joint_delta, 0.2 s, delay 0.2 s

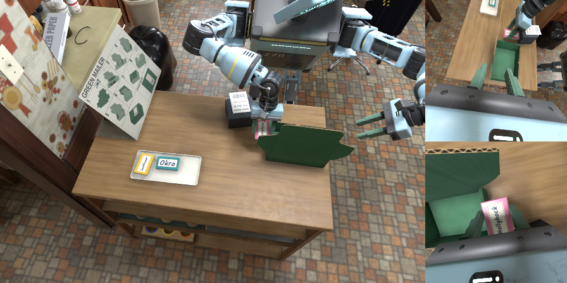R joints 148 22 -111 99 97 -72 72, 554 -78 975, 30 0 -95, 3 -100 1, 56. L joints 141 37 -89 56 138 -91 -63, 617 210 1148, -1 -71 -70, -100 2 -1, 40. Torso joints 358. Base. Camera 1161 -164 1879, -51 -9 -86, -16 99 -2

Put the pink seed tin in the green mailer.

R470308528329524483535488 L500501500501500501500500 B500500500
